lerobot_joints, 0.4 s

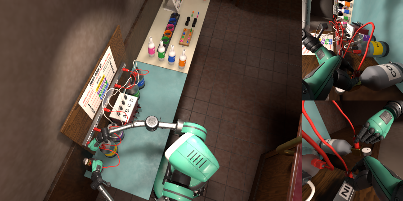R joints 97 -3 -90 33 98 -46 -75, 715 73 342, 69 -12 -72, -1 98 -17, 5, tips 24 32 124, 16 60 125, 6 45 63, -10 43 56, -22 41 51. L joints 81 52 -72 82 105 -47 -87, 641 198 321, 68 -2 -74, 3 100 0, 6, tips 20 -32 124, 16 -60 125, 7 -45 63, -10 -43 56, -22 -42 51. Torso joints 295. Base. Camera 109 279 1857, 17 -41 -89, -95 -32 -4
{"right_j1.pos": 97.1, "right_j2.pos": -3.0, "right_j3.pos": -89.7, "right_j4.pos": 33.4, "right_j5.pos": 98.2, "right_j6.pos": -45.8, "right_j7.pos": -75.2, "right_grip.pos": 5, "right_thumb_x.pos": 23.6, "right_thumb_y.pos": 32.4, "right_thumb_z.pos": 124.0, "right_index_x.pos": 16.3, "right_index_y.pos": 59.6, "right_index_z.pos": 124.9, "right_middle_x.pos": 6.4, "right_middle_y.pos": 44.9, "right_middle_z.pos": 62.7, "right_ring_x.pos": -10.4, "right_ring_y.pos": 43.1, "right_ring_z.pos": 55.7, "right_little_x.pos": -21.8, "right_little_y.pos": 41.4, "right_little_z.pos": 51.3, "left_j1.pos": 81.3, "left_j2.pos": 52.1, "left_j3.pos": -72.2, "left_j4.pos": 82.0, "left_j5.pos": 105.2, "left_j6.pos": -47.1, "left_j7.pos": -86.6, "left_grip.pos": 6, "left_thumb_x.pos": 19.8, "left_thumb_y.pos": -32.0, "left_thumb_z.pos": 123.9, "left_index_x.pos": 16.1, "left_index_y.pos": -59.8, "left_index_z.pos": 125.1, "left_middle_x.pos": 6.6, "left_middle_y.pos": -45.4, "left_middle_z.pos": 63.0, "left_ring_x.pos": -10.0, "left_ring_y.pos": -42.9, "left_ring_z.pos": 55.8, "left_little_x.pos": -22.0, "left_little_y.pos": -42.1, "left_little_z.pos": 50.7, "t1.pos": 294.9, "forward.pos": 0.0, "left.pos": 0.0, "turn_left.pos": 0.0}

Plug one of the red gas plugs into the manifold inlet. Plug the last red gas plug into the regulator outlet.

{"right_j1.pos": 96.5, "right_j2.pos": -3.5, "right_j3.pos": -87.8, "right_j4.pos": 30.4, "right_j5.pos": 99.7, "right_j6.pos": -46.8, "right_j7.pos": -80.6, "right_grip.pos": 0, "right_thumb_x.pos": 20.1, "right_thumb_y.pos": 68.1, "right_thumb_z.pos": 106.3, "right_index_x.pos": 22.8, "right_index_y.pos": 25.0, "right_index_z.pos": 106.3, "right_middle_x.pos": 6.3, "right_middle_y.pos": 45.0, "right_middle_z.pos": 62.7, "right_ring_x.pos": -10.6, "right_ring_y.pos": 43.4, "right_ring_z.pos": 55.4, "right_little_x.pos": -21.3, "right_little_y.pos": 41.3, "right_little_z.pos": 51.4, "left_j1.pos": 81.1, "left_j2.pos": 52.2, "left_j3.pos": -71.6, "left_j4.pos": 81.4, "left_j5.pos": 105.9, "left_j6.pos": -47.1, "left_j7.pos": -87.9, "left_grip.pos": 0, "left_thumb_x.pos": 19.9, "left_thumb_y.pos": -66.9, "left_thumb_z.pos": 106.9, "left_index_x.pos": 22.6, "left_index_y.pos": -24.9, "left_index_z.pos": 106.1, "left_middle_x.pos": 6.5, "left_middle_y.pos": -45.4, "left_middle_z.pos": 62.9, "left_ring_x.pos": -10.2, "left_ring_y.pos": -43.2, "left_ring_z.pos": 55.7, "left_little_x.pos": -21.7, "left_little_y.pos": -42.1, "left_little_z.pos": 50.7, "t1.pos": 294.8, "forward.pos": 0.3, "left.pos": 0.0, "turn_left.pos": 0.0}
